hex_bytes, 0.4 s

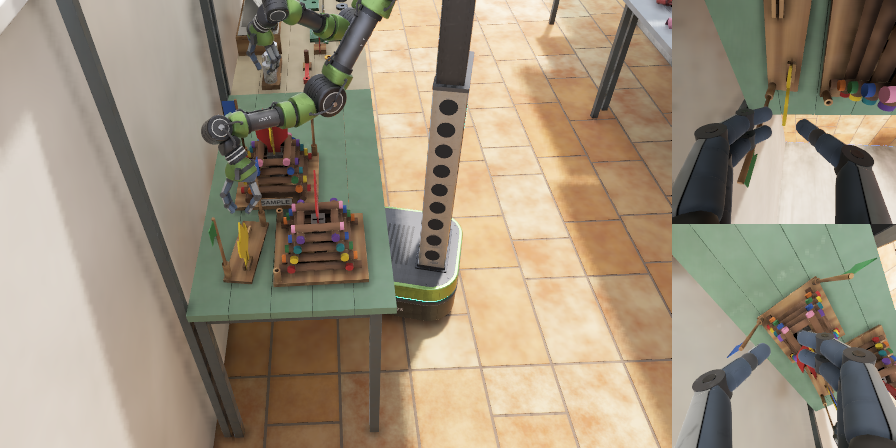R -275 991 1741, 0 100 0, 88 0 -47, 30, tips 0 -24 146, 12 23 146, -12 23 147. L -322 1152 1235, -12 94 -33, 98 7 -16, 26, tips 0 22 145, 12 -21 146, -12 -21 147. Base. Camera 2203, -3 71 71, 100 4 0

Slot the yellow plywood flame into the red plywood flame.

800800800800800800C2D80080080080080080080080080088680698C7F38007E6CA4800800800800800800800800800800800800
